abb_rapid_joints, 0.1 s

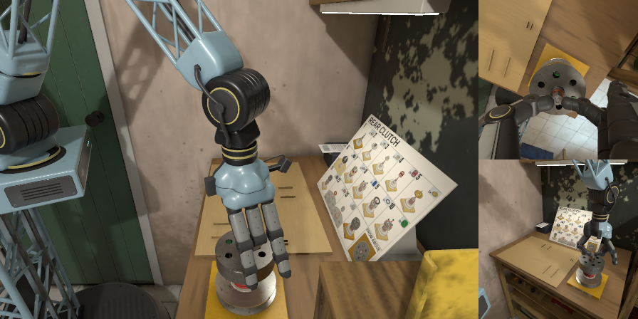R joints 39 28 -8 112 6 40 38, 486 -427 175, 1 0 -100, 3 -100 1, 11, tips 0 -19 158, 30 102 174, 0 15 160, -30 95 177. Torso joints 531. Camera 330 -831 570, 31 83 -46, 93 -37 -4
MoveAbsJ [38.9,27.6,-7.7,112.1,6.1,39.9,37.8], vmax, fine, tool0;
g_MoveTo 11.4;
Set_thumb [0.0,-19.3,158.1];
Set_index [30.3,101.8,174.1];
Set_middle [0.0,15.4,160.1];
Set_ring [-30.3,94.7,176.5];
Set_torso [531.0];

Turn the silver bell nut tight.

MoveAbsJ [34.9,27.9,-12.7,112.2,9.9,40.1,60.0], vmax, fine, tool0;
g_MoveTo 0.0;
Set_thumb [0.0,-14.2,155.2];
Set_index [30.3,107.8,169.9];
Set_middle [0.0,5.4,155.4];
Set_ring [-30.3,94.5,176.6];
